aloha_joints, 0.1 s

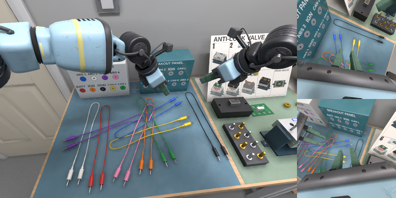R joints 145 52 -121 108 -87 39 17, 588 -202 213, 49 40 -77, 63 -78 0, 23. L joints 129 11 -110 77 -66 47 -14, 589 -61 159, 15 -48 -86, -95 -30 0, 23. Torso joints 408. Base. Head 0 46. Camera 193 0 515, 70 0 -72, 0 -100 0
[2.258, 0.197, -1.920, 1.346, -1.155, 0.815, -0.249, 0.21, 2.529, 0.904, -2.113, 1.885, -1.515, 0.678, 0.296, 0.20, 0.408, 0.000, 0.000, 0.000, 0.000, 0.800]

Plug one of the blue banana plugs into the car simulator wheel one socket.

[2.184, 0.140, -1.983, 1.238, -1.238, 0.628, -0.093, 0.21, 2.468, 0.853, -2.037, 1.912, -1.824, 0.794, 0.776, 0.20, 0.408, 0.000, 0.000, 0.000, 0.000, 0.799]
